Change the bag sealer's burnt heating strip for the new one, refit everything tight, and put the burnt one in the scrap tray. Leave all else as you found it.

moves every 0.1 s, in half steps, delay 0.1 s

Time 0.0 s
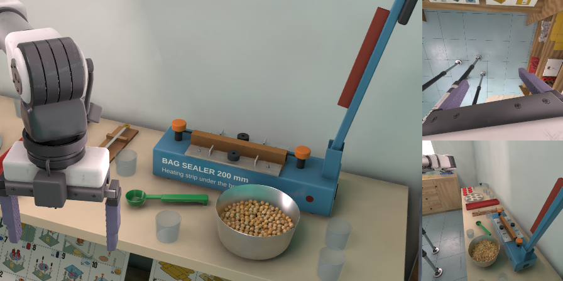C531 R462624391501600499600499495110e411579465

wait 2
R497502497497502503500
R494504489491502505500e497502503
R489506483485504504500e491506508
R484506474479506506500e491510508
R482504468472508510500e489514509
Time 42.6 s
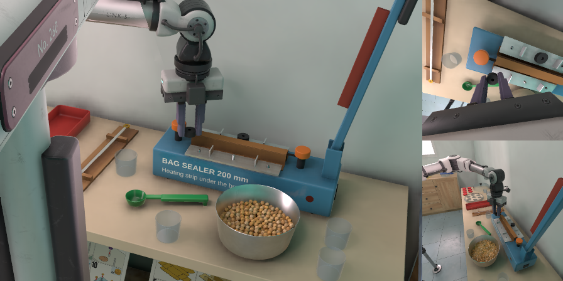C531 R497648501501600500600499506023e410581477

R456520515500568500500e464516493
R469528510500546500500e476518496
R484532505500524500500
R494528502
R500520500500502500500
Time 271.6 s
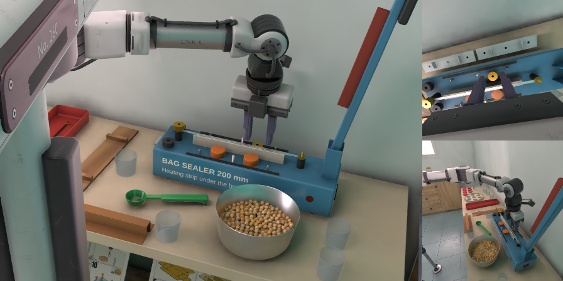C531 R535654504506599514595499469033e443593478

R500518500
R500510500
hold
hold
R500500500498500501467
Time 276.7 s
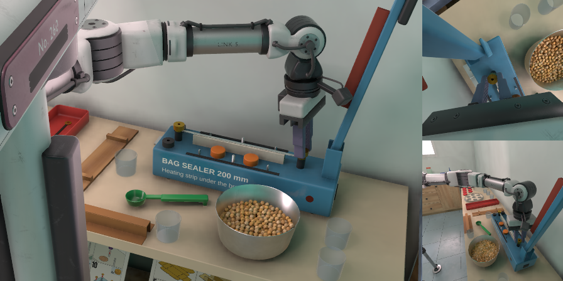C531 R556650490514599495435506424020e459595474

R499502498517602496500e498500501
R499502498516602495500
R499502498513602494500e493498503
R499502498513602494500
R499502498515602496500e493500501
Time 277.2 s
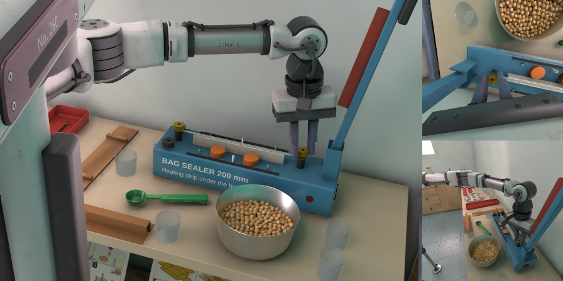C531 R556650490514599496401514510021e459595474

R499502498515602496500
R499502498513600494500
R500502500509582495500e494500502
R500502500506558498500
R498502501504532499500
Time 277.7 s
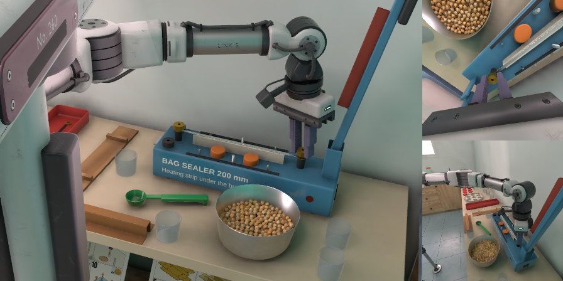C531 R556650490515599497443511582021e459595474

hold
hold
hold
R500502500497498500510
R500502500497492500508
R500502500496474501500
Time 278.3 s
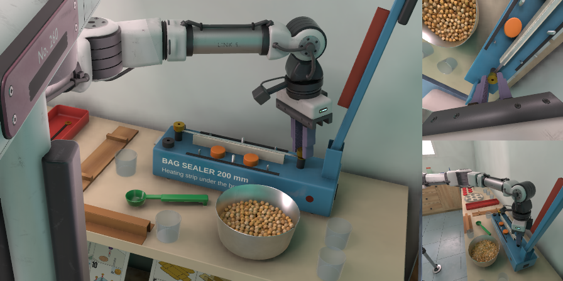C531 R556650490514599497450510586021e459595474

R500502500493452501500
R500502500487426500500
R500502500484404500500e498500501
R499502498481394502500
R499498498483392504500e502500499
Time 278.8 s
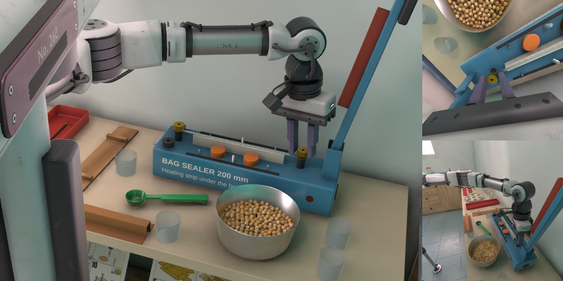C531 R556650491515599497409514539029e459595474

R499500498484394503500
R500500500486394501500e497498503
R500500500484394503500
R501498502485394504500e502496499
R500496500485394504500
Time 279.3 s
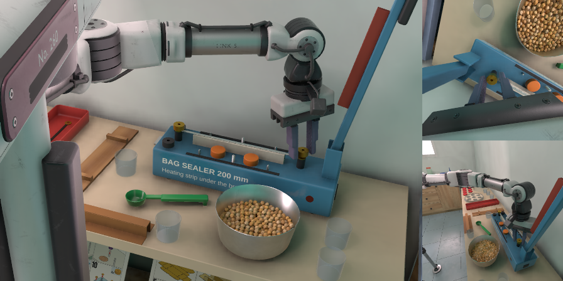C531 R556650490515599496414511451029e458596474

R502500499485394504500
R500502500484394503500e498498501
R500500500487394503500
R500498500487394503500
R500498500484394503500e500502500
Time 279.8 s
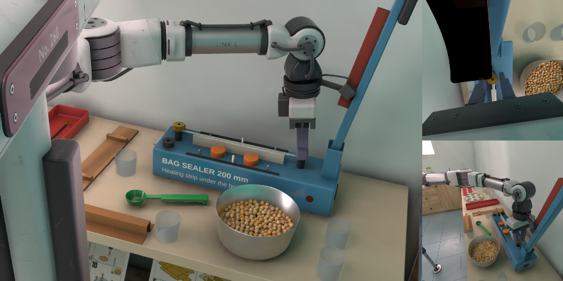C531 R556650490515599497505496400029e458595474

R498502501484394503500
R500502500485394504500e500494500
R502502499485394504500
R500496500487394503500
R500496500486394501500e498498501
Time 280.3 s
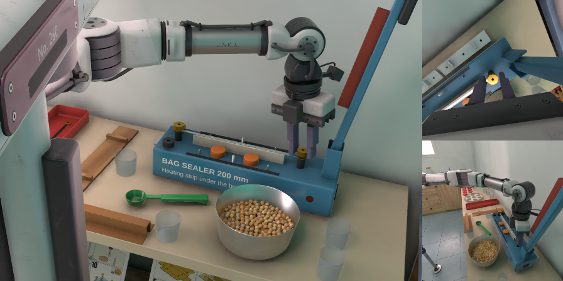C531 R556650490515599497587485452029e458595474

R498500501484394503500
R500502500485394504500e502498499
R500502500485398504500
R500498500488418502500e498494501
R500500500493440501481
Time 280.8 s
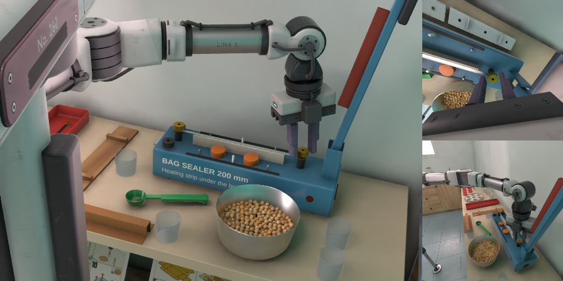C531 R556650490515599497588488546029e458595474

R500500500496462501500
R500498500497484500500
R500500500502514499500
R500500500504544499500
R500500500510574500500e499496498
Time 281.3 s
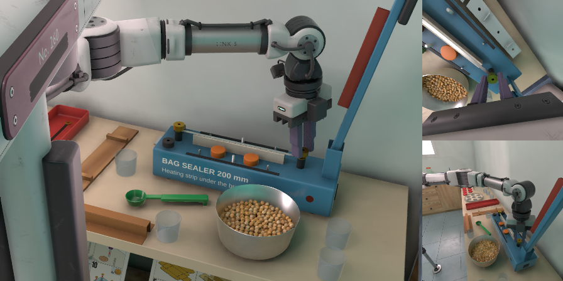C531 R556650490515599497581490558021e458595474

R500500500515596496500
R500500500516604495500
R500500500515606496500e496502501
R500500500515606496500
R500502500515606496500e498500501
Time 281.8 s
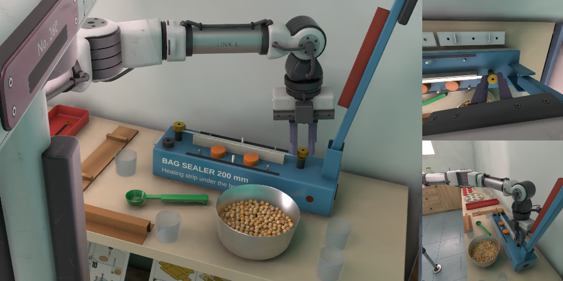C531 R556649490515599497594485470021e458595474

R500502500515608496500
R500502500513608497500e500498500
R500502500513606497500
R500502500515606496500
R500502500516606497500e499500498
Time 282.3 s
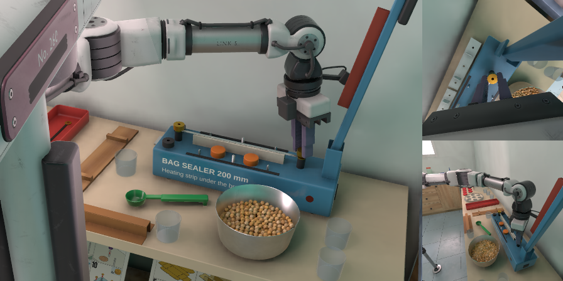C531 R556649490515599496524492403020e458596474

R500502500516606497500
R500502500516606497500e500494500
R500502500515606496500
R500500500516608497500
R499500498517608496500e498496501
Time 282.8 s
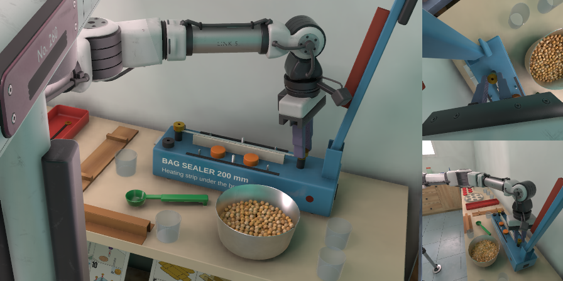C531 R556650490514599495431506427020e459596474

R499500498516606495500
R499500498516606495500
R499500498516608495500e494498502
R499500498515608493500
R499500498513606494500e494500502
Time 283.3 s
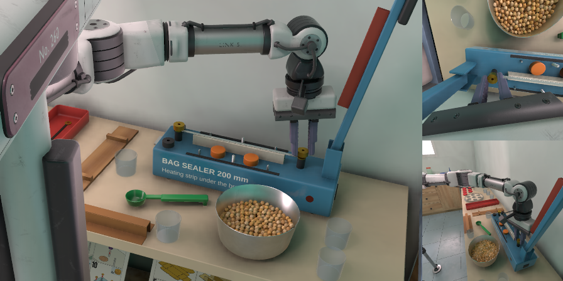C531 R556650490514599496403514521021e459595474

R499500498515602496500
R499500498512584496500
R499500498507562497510e497496503
R499500498504538499508
R499500498503520500500
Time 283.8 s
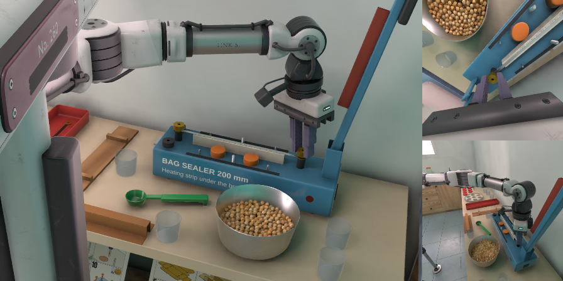C531 R556650490515599497446510583021e458595474

R499500498500508500500
R500500500
hold
hold
hold
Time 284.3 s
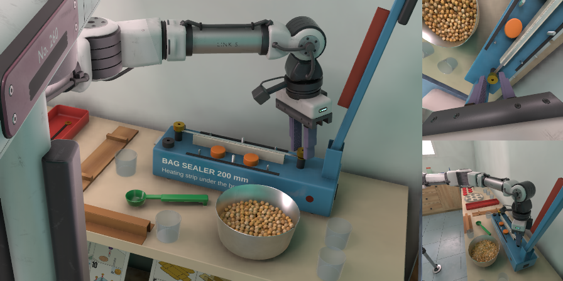C531 R556650490515599497450510586029e458595474

hold
R500500500496478501500
R500500500493452501500
R500500500490426503500
R500500500487406503500e500496500
R500500500487396503500
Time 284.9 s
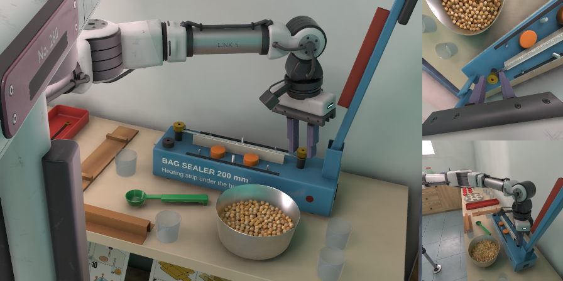C531 R556650490514599496414514549029e459595474

R500500500487394503500
R500500500484394503500e500502500
R500500500484394503500
R500500500485394504500e500494500
R500502500485394504500
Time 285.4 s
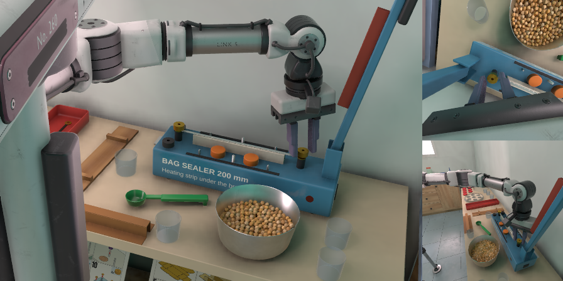C531 R556650490515599496413511452029e459595474

R500500500485392504500
R500498500485392504500e497496500
R500500500487394503500
R500500500487394503500
R500500500484394503500e500502500
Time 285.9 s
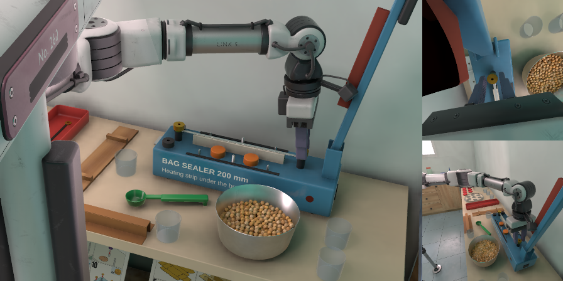C531 R556650490515599497494497400029e458595474

R500500500484394503500
R500502500485394504500e497494500
R500504500485394504500
R500498503487394503500
R500496500486394501500e498500501
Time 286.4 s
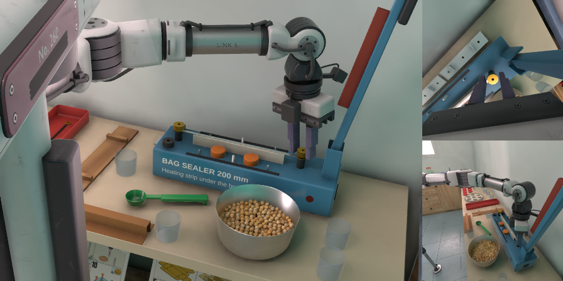C531 R556650490515599497581486443029e458595474

R500500500484394503500
R500502500484394503500e498494501
R500502500485394504500
R498498501487396503500
R500498500488416502500
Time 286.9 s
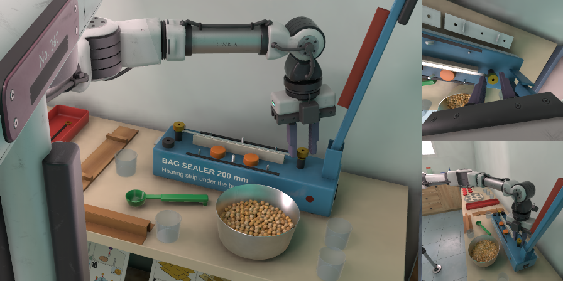C531 R556650490515599497591487539029e458595474

R499502498491438502481
R500500500494462502500e502496499
R500500500497484500500
R500500500502514499500
R500504500507544499500
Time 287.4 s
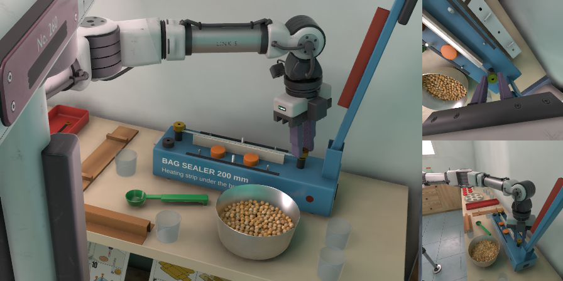C531 R556649490515599497578490562021e458595474

R500504500512574498500
R502504499513596497500e500500500
R500504497515608496500
R500504497516610495500e497498503
R500504497515608496500
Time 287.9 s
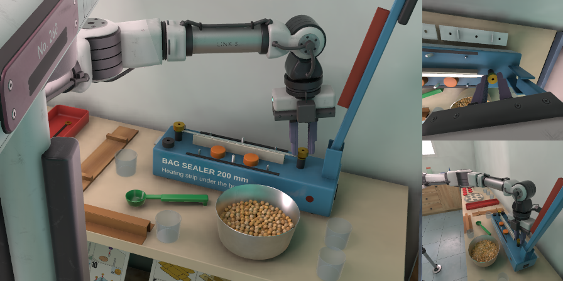C531 R556649491515599497597485481021e458595474

R499504498515608496500
R499504498515610496500e498502501
R499504498515610496500
R499504498515608496500e501502502
R499504498514608499500
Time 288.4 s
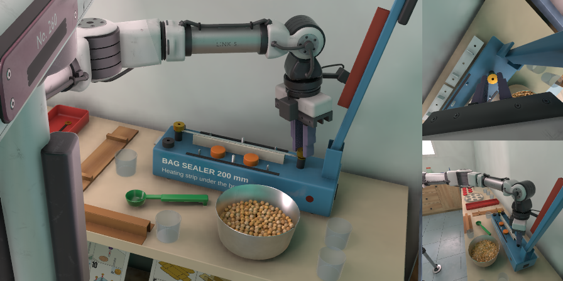C531 R556649490516599496535491407020e458595474

R499504498514608499500e502500499
R499504498516608497500
R499502498516610497500e500496500
R499502498516610497500
R499502498516608497500
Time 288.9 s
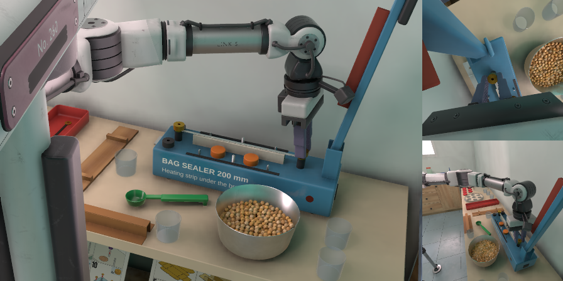C531 R556650490515599495439505421020e459595474

R499502498517608496500e498496501
R500502500516608495500
R500502500516610495500
R500502500516610495500e494498502
R500502500516608495500
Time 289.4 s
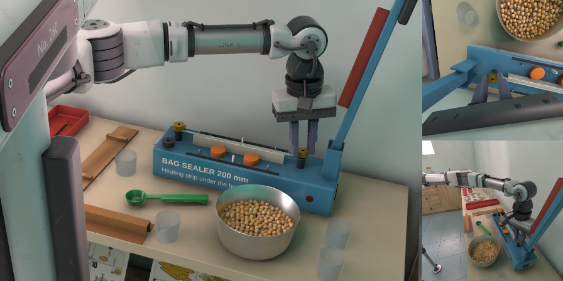C531 R556650490514599496402514510021e459595474

R500502500515608496500
R500502500513604494500e494498502
R500502500512586496500
R500502500507562497510
R500502500504538499508
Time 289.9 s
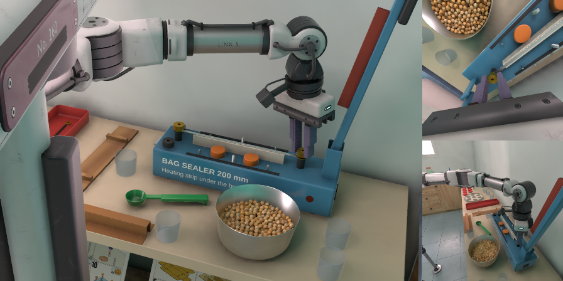C531 R556650490514599497443511581021e459595474

R500502500502520499500
R500502500502510499500
hold
R500500500
hold
hold
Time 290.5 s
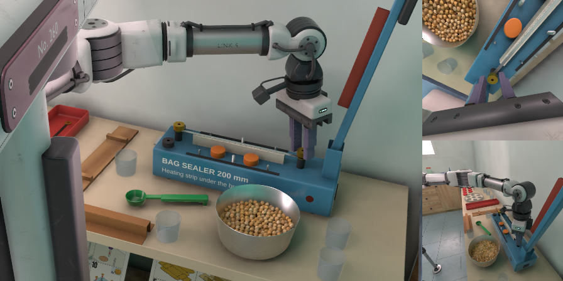C531 R556650490514599497451510587029e459595474

hold
R500500500496478501500
R500500500493452501500
R500500500490424503500e500494500
R500500500487404503500
R500498500487396503500
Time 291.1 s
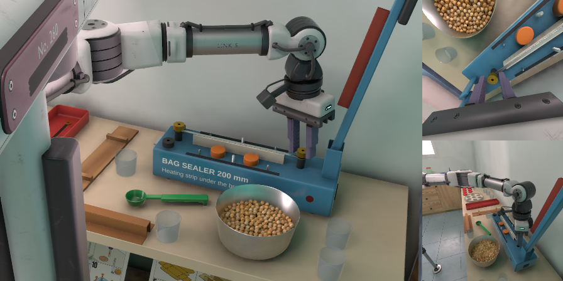C531 R556650490514599496419514557029e459595474

R500498500486394501500e498500501
R500502500484394503500
R500502500485394504500e500494500
R500502500485394504500
R500498500485394504500
